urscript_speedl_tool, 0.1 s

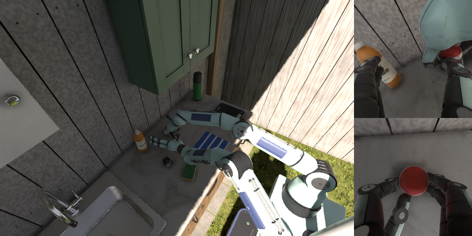R -120 999 844, -35 86 36, 72 0 69, 53, tips 0 -38 176, 15 37 178, -15 38 178. L -165 939 745, -71 14 69, 67 42 61, 152, tips 0 93 176, 15 -91 178, -15 -91 178. Camera 1030, -5 72 70, 100 7 0

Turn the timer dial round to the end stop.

speedl(in_tool([0.000, 0.000, 0.000, 0.00, 0.00, 0.00]), a=5) # right
rq_move(191) # right
set_thumb([0.000, 0.000, 0.000]) # right
set_index([0.000, 0.000, 0.000]) # right
set_middle([0.000, 0.000, 0.000]) # right
speedl(in_tool([0.024, 0.073, -0.038, 0.00, 0.00, 0.00]), a=5) # left
rq_move(0) # left
set_thumb([0.000, 0.000, 0.000]) # left
set_index([0.000, 0.000, 0.000]) # left
set_middle([0.000, 0.000, 0.000]) # left
